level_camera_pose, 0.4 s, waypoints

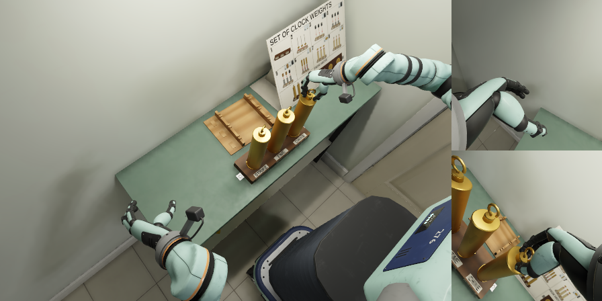R 269 622 508, 1 100 0, -75 1 66, 17, tips 12 24 104, 20 54 106, 4 53 106. L -141 544 146, -7 64 77, 100 0 9, 66, tips 13 0 105, 20 -79 106, 5 -79 105. Base. Camera 866, 2 89 46, 100 -2 0
R567655377501600500425501566017t500500500i500500500m500500500 L465636287493564577600500509066t500500500i500500500m500500500 B500500500

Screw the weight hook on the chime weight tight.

R567655377500600500400500495028t501495500i500506499m501506500 L465636287493564576600500509066
